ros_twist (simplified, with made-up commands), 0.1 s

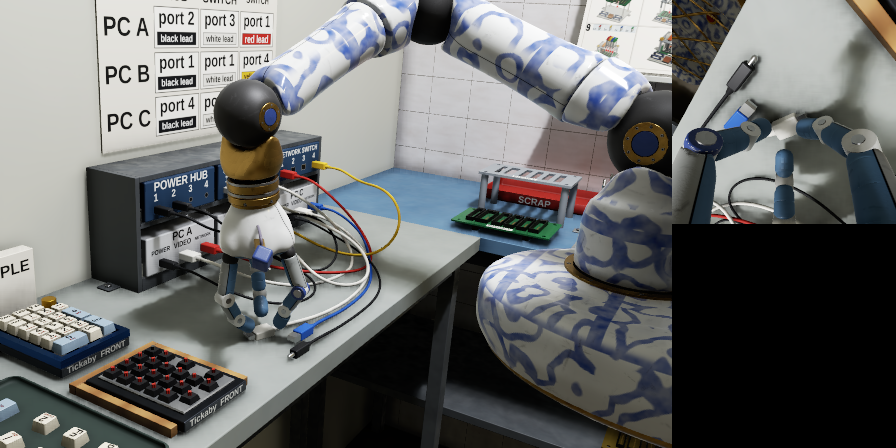R 433 256 28, -3 -11 -99, 97 22 -5, 27, tips 0 -22 147, 18 11 147, -19 11 146. Base. Camera -35 862 383, 50 -82 -29, -84 -54 6

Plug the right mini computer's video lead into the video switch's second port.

twist: {linear: {x: -0.003, y: 0.003, z: -0.025}, angular: {x: 0.00, y: 0.00, z: 0.00}}
gripper: {position: 0.028}
thumb: {thumb_x: 0.000, thumb_y: 0.000, thumb_z: 0.000}
index: {index_x: 0.000, index_y: 0.000, index_z: 0.000}
middle: {middle_x: 0.000, middle_y: 0.000, middle_z: 0.000}
cmd_vel: {linear: {x: 0.000, y: 0.000}, angular: {z: 0.00}}
